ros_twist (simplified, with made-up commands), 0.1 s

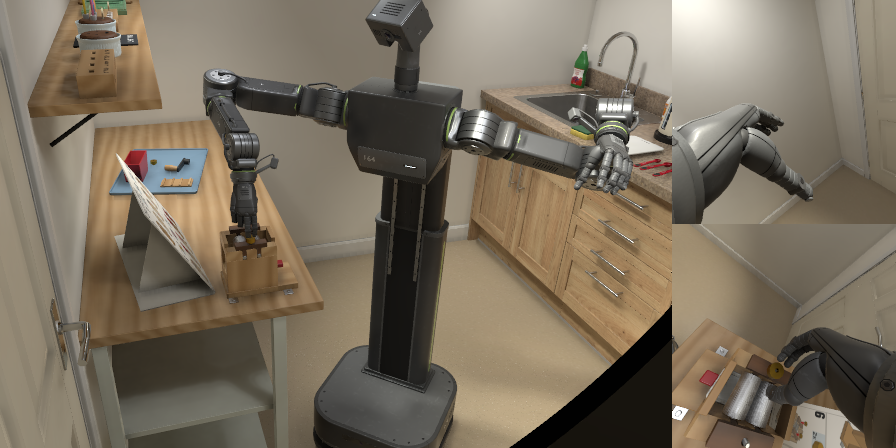R 438 -245 192, -20 -13 -97, 81 53 -24, 35, tips 13 16 104, 20 63 105, 5 63 105, -9 34 55, -18 33 50. L 390 501 451, 57 -25 -79, -79 -45 -42, 81, tips 13 10 103, 18 -89 104, 3 -90 105, -11 -90 102, -24 -88 86. Base. Camera 1571 520 924, -80 -37 -47, -44 90 2

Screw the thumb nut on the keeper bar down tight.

right_twist: {linear: {x: 0.015, y: 0.002, z: -0.005}, angular: {x: 0.24, y: -0.14, z: 1.43}}
right_gripper: {position: 0.035}
right_thumb: {thumb_x: 0.000, thumb_y: 0.000, thumb_z: 0.000}
right_index: {index_x: 0.000, index_y: 0.000, index_z: 0.000}
right_middle: {middle_x: 0.000, middle_y: 0.000, middle_z: 0.000}
right_ring: {ring_x: 0.000, ring_y: 0.000, ring_z: 0.000}
right_little: {little_x: 0.000, little_y: 0.000, little_z: 0.000}
left_twist: {linear: {x: 0.000, y: 0.000, z: 0.000}, angular: {x: 0.00, y: 0.00, z: 0.00}}
left_gripper: {position: 0.081}
left_thumb: {thumb_x: 0.000, thumb_y: 0.000, thumb_z: 0.000}
left_index: {index_x: 0.000, index_y: 0.000, index_z: 0.000}
left_middle: {middle_x: 0.000, middle_y: 0.000, middle_z: 0.000}
left_ring: {ring_x: 0.000, ring_y: 0.000, ring_z: 0.000}
left_little: {little_x: 0.000, little_y: 0.000, little_z: 0.000}
cmd_vel: {linear: {x: 0.000, y: 0.000}, angular: {z: 0.00}}
